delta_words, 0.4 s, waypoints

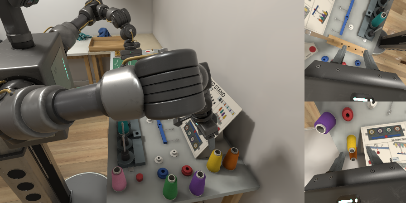R 207 503 475, 30 95 9, -30 0 96, 66. L -98 432 900, 14 91 -40, -94 0 -33, 52. Base. Camera 675, 0 57 82, 100 -1 0

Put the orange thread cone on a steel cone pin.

R right 96 down 20 near 15 tipaway 2 ccw 16 tipright 4 L away 1
